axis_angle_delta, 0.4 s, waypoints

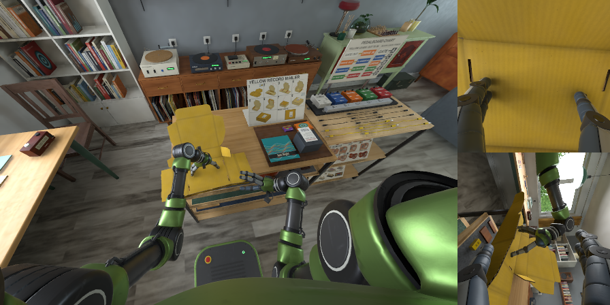R 397 -131 110, 32 95 -5, 0 5 100, 126, tips 0 -75 145, 12 74 147, -12 74 147. L 550 46 17, 9 2 -100, 8 -100 -1, 126, tips 0 75 145, 12 -74 147, -12 -75 146. Base. Head -10 54. Camera 103 -13 774, 58 -10 -81, -17 -99 0

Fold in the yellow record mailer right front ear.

right position: 5.0 -2.2 1.0; rotation: -0.90 0.44 0.02 5.2; gripper: 12.6; thumb: 0.0 -0.1 0.0; index: 0.0 0.0 0.0; middle: 0.0 0.0 0.0
left position: -0.2 0.0 -0.8; rotation: 0.43 0.30 -0.85 0.5; gripper: 11.7; thumb: 0.0 -0.4 0.2; middle: 0.0 1.2 0.4
base: 0.0 0.0 0.0
